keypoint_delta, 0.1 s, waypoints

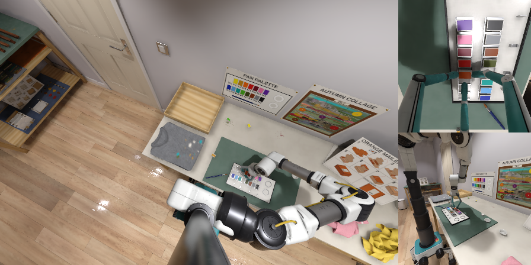R 311 1200 173, -12 99 6, -81 -7 -58, 26, tips 0 -21 199, 19 12 199, -12 7 197. Base. Camera 2039, 0 93 36, 100 1 0

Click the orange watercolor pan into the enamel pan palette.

R501508501487498491511500509t500501500i499498500m500500500 B500500500
